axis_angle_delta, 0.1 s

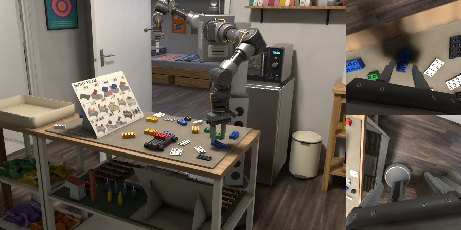R 404 -215 352, 0 0 -100, 0 -100 0, 110. L 113 720 55, 1 0 -100, 85 53 1, 47. Base. Camera 365 2262 637, -3 -96 -29, -100 3 0

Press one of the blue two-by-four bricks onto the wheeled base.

right position: 0.0 0.0 0.0
left position: 0.0 0.0 -0.1
base: 0.0 0.0 0.0
